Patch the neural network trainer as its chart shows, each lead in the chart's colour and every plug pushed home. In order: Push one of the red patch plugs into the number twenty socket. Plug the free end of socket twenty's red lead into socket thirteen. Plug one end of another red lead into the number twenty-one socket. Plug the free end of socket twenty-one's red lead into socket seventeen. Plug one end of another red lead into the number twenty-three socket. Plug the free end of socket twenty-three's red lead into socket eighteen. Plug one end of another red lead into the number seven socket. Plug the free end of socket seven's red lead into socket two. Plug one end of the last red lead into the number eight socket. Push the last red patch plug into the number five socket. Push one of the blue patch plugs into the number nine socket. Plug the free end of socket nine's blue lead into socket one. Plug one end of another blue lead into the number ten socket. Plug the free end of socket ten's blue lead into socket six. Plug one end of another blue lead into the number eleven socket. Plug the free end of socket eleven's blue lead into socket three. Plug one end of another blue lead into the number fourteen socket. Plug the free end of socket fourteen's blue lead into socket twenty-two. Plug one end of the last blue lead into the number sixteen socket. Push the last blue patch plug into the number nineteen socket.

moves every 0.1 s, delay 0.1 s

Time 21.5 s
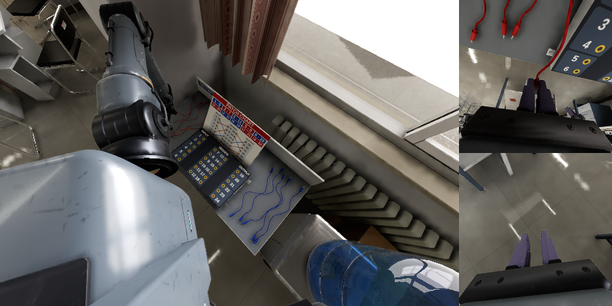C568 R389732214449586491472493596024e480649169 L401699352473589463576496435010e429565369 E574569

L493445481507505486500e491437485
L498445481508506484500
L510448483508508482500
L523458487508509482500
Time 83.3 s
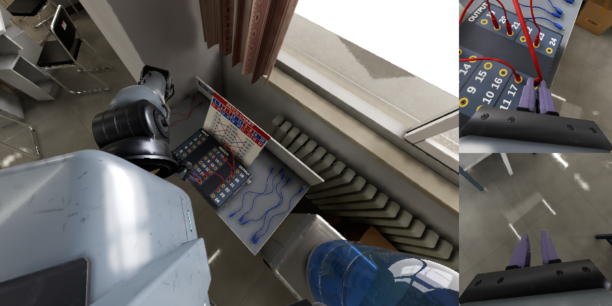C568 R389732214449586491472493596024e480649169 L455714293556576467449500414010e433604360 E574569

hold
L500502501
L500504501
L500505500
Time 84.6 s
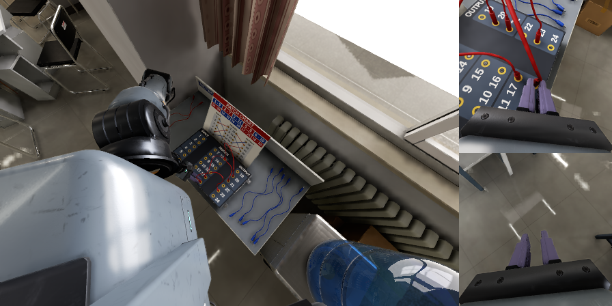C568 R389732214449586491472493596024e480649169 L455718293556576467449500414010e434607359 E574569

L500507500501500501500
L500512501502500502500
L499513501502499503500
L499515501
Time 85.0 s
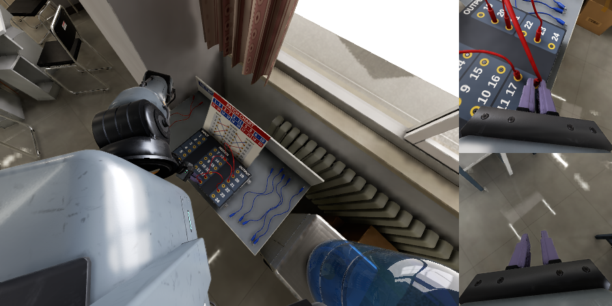C568 R389732214449586491472493596024e480649169 L455719293556576467449500414010e434608358 E574569

L499515501503500503500
hold
L499512501
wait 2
L500506501502501502500
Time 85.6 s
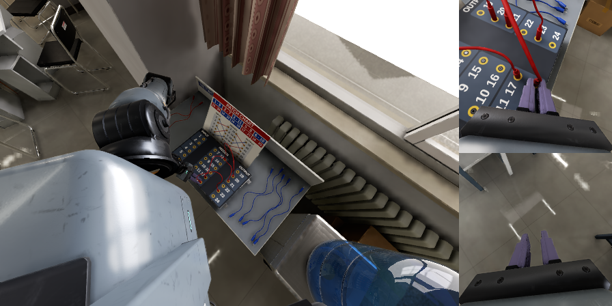C568 R389733214449586491472493596024e480649169 L455720293556576467450500413010e434609357 E574569

L500501500501501501514
L500500500501500501500
hold
hold
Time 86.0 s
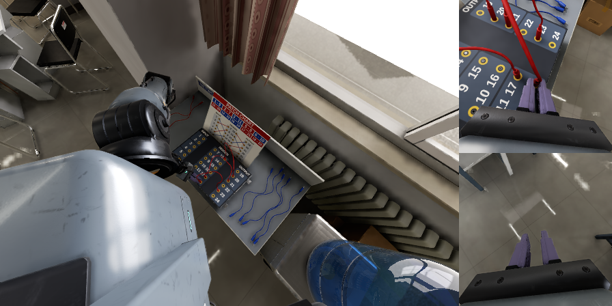C568 R389732214449586491472493596024e480649169 L455720293556576467450500414010e434608357 E574569

hold
hold
hold
hold
L497495502
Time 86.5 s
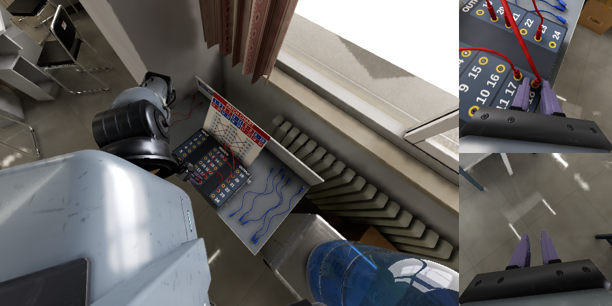C568 R389732214449586491472493596024e480649169 L455720293556577468450500414024e434608358 E574569

L492489505501500501500
L486479508502500505500
L482470511504500508500
L478461515506500510500
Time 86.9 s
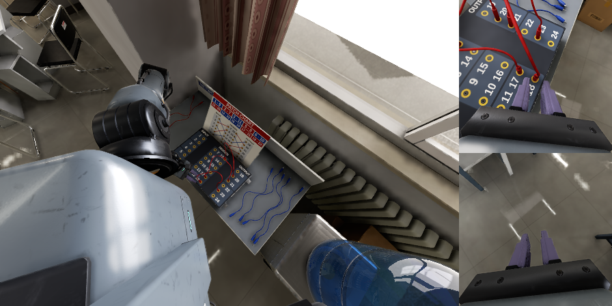C568 R389732214449586491472493596024e480649169 L451713296552580470450500414024e432603360 E574569

L475457518507500512500
L468467528505498510500
L461481539502495508500
L457491544502492510500
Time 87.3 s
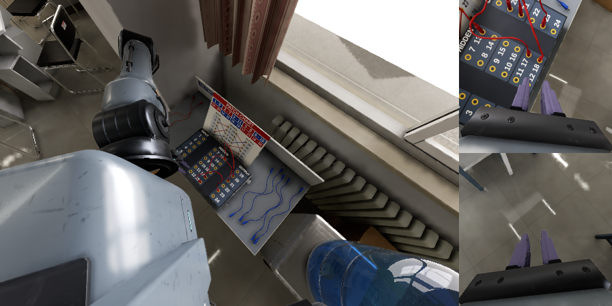C568 R389732214449586491472493596024e480649169 L438698306539590478452499412024e428581367 E574569

L458497545502489514500
L460501544502486516500
L459502545503485517500
L458503545503485518500
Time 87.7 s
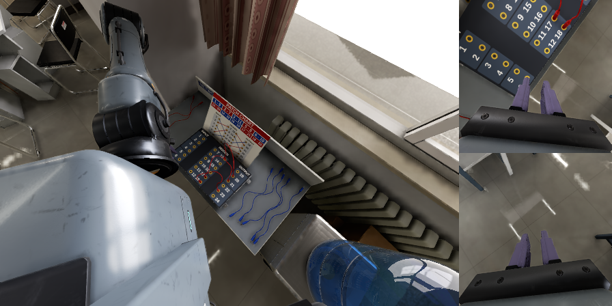C568 R389732214449586491472493596024e480649169 L422696324525596485466494406024e426566368 E574569

L458505545502486519500
L460506544502486519500
L461507544502485519500
L460510544502485519500
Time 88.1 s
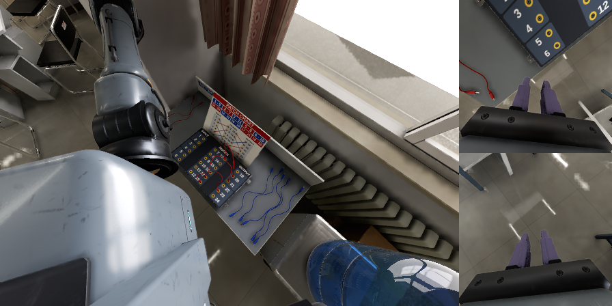C568 R389732214449586491472493596024e480649169 L401698346496600492494492401024e426559368 E574569

L460513544502486519500
L461518542501487519500
L463522540501488518500
L467527536501490515500
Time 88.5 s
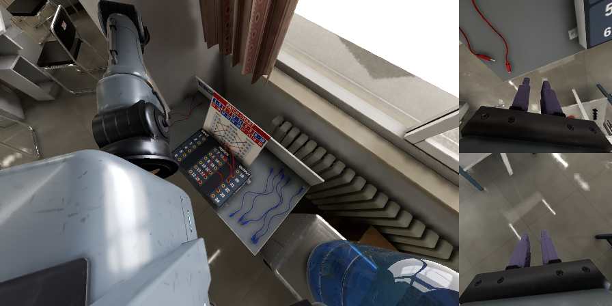C568 R389732214449586491472493596024e480649169 L383705366470595491517496402024e427564368 E574569

L470531532500492512500
L475530525500495508500
L481527518
L488519511500500501500
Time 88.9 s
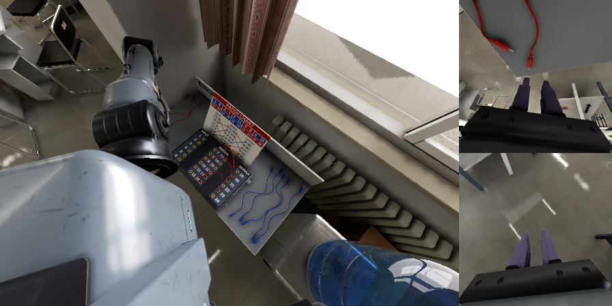C568 R389732214449586491472493596024e480649169 L371717379457589487528500404024e429584366 E574569

L494512505
L498506503
hold
hold
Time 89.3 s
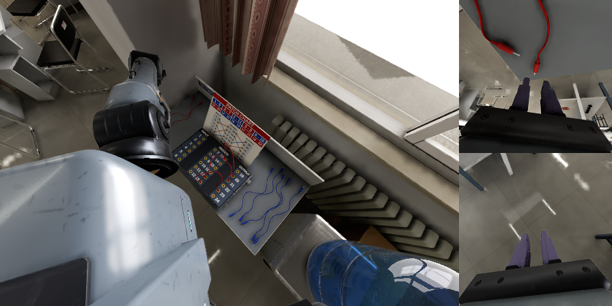C568 R389732214449586491472493596024e480649169 L369721382457589487528500404024e429593364 E574569

L500504500500500501500
L501509501499500503500
L502514501498500505500
L502516501498500506500
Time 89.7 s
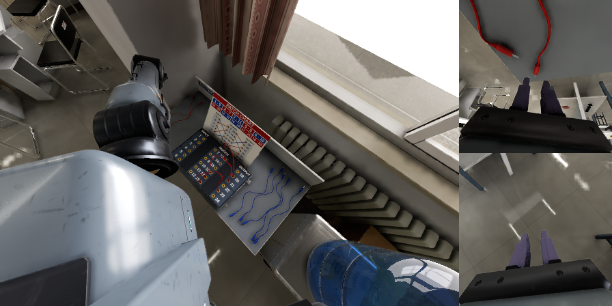C568 R389732214449586491472493596024e480649169 L369724382454588486528500404024e430596363 E574569

L501516501499500505500
L501515501499500505500
L500511501499500504500
L501508500
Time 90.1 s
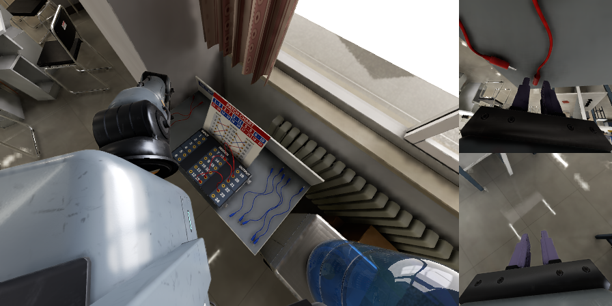C568 R389732214449586491472493596024e480649169 L369731382447583484529500404024e432608357 E574569

L500505501
L499504501
hold
hold
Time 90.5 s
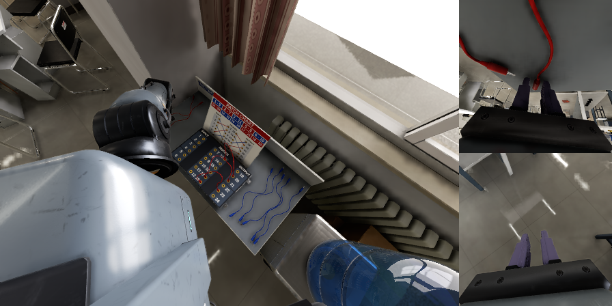C568 R389732214449586491472493596024e480649169 L369733383447583484528500404024e432612355 E574569

hold
L500501500500500500476
hold
hold
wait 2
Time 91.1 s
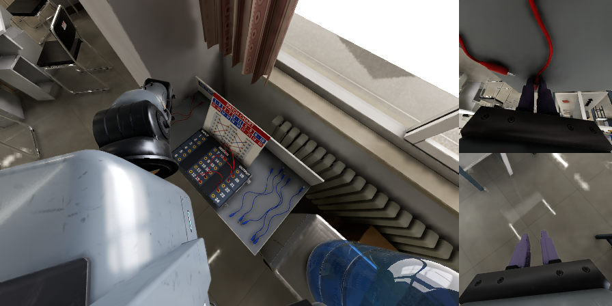C568 R389732214449586491472493596024e480649169 L369733383447583484528500404012e432612354 E574569

hold
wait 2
L501497499
L503492498
L505483499500501500500
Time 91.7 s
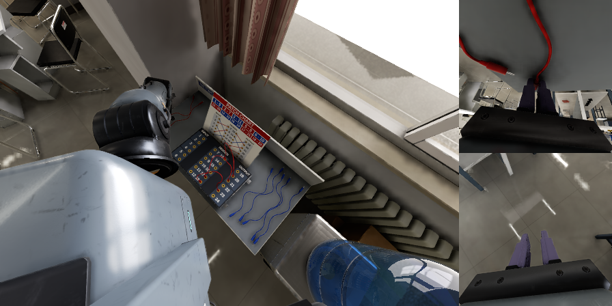C568 R389732214449586491472493596024e480649169 L370732382447583484528500404010e433611355 E574569

L506474498500502499500
L508464496500504496500
L510457494500507493500
L511452492499512489500
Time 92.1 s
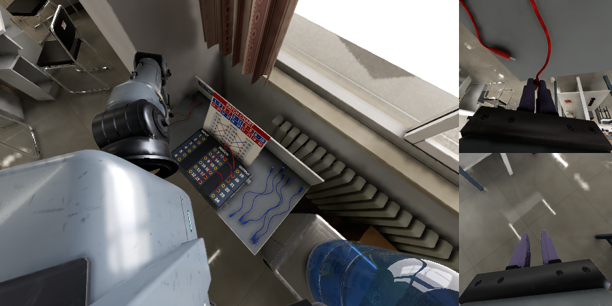C568 R389732214449586491472493596024e480649169 L373719381449585488523500403010e433595364 E574569

L512450489499517485500
L514451487499522481500
L517452486498525478500e486438494
L520455485497527477500e489449491
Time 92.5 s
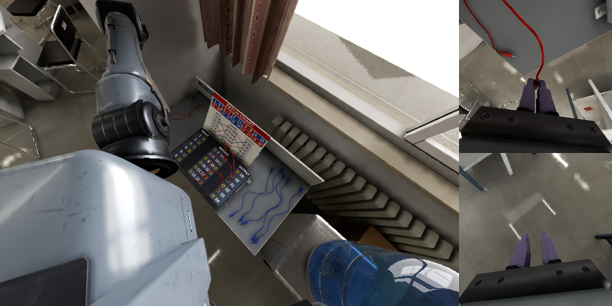C568 R389732214449586491472493596024e480649169 L378700377465594497499497400010e427563368 E574569

L523459483497528476500e493461491
L528465481496529476500e497472493
L535472479494530477500e499481495
L543479478491528478500e501488497
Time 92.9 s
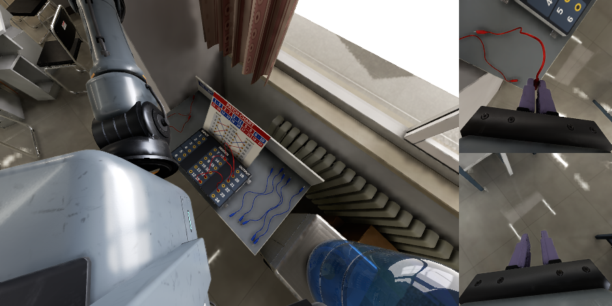C568 R389732214449586491472493596024e480649169 L390680368503600499452501412010e423544364 E574569

L549485478489524478500e503493499
L554491479486518480500e502498500
L557496480484513482500
L560501483483507484500
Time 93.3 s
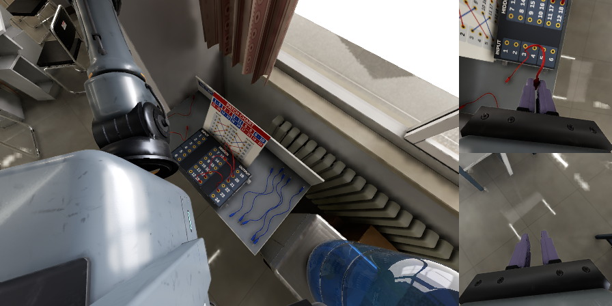C568 R389732214449586491472493596024e480649169 L413674358530592477428506431010e424540363 E574569

L560505484482502485500
L560507486483498486500
L560510487485495487500
L561513487487491488500
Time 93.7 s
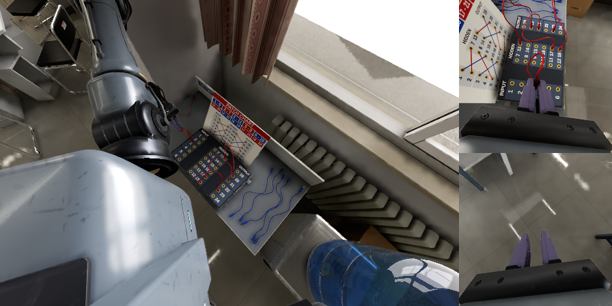C568 R389732214449586491472493596024e480649169 L439677352549575454428504431010e424547365 E574569

L560517488489488490500
L555525490491487492500
L550534490493487494500
L539544492496489496500
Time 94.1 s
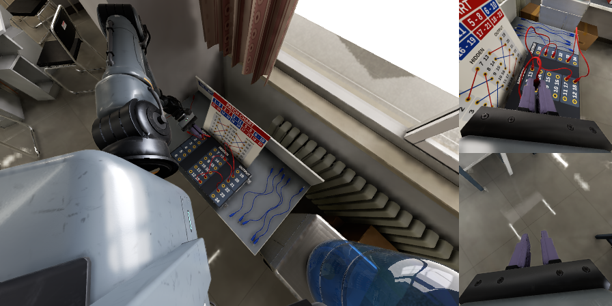C568 R389732214449586491472493596024e480649169 L465686346566559453442501419010e427565368 E574569

L527552494499493499500
L515550495500496500500
L506542498
L501529500
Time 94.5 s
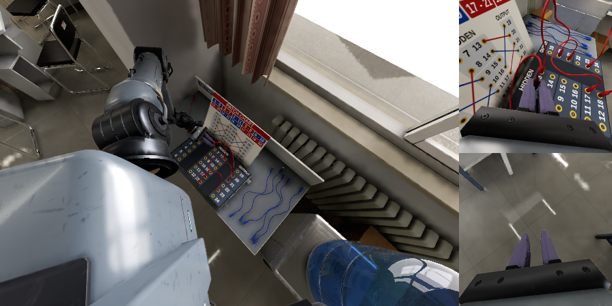C568 R389732214449586491472493596024e480649169 L476707344572555458449500414010e435591366 E574569

L499517500
L499508501
hold
hold
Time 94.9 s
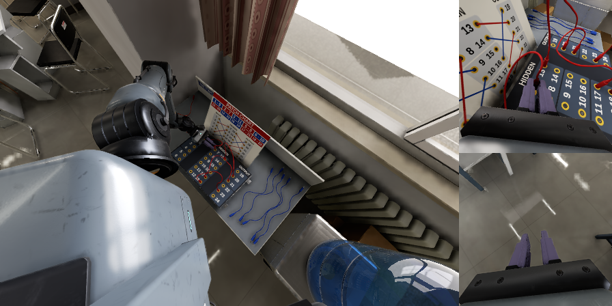C568 R389732214449586491472493596024e480649169 L476714344572556458450500414010e436600363 E574569

hold
L499502500
L499504500
L500505500e504507498
L500504500
